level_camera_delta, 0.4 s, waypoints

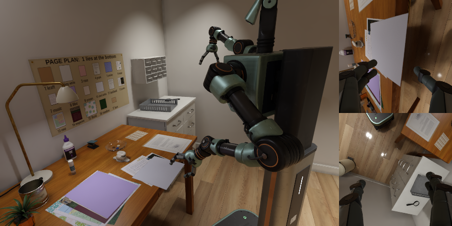R 312 123 1484, -16 99 2, -99 -16 -5, 126, tips 0 -75 146, 12 74 147, -12 74 147. L 14 581 781, -62 72 31, 64 70 -33, 79, tips 0 49 146, 12 -47 147, -12 -48 147. Base. Camera 640, -2 33 94, 100 6 0

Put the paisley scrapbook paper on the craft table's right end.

R500500500 L499514503505501510468t500483500i500518500m500518500 B500500500
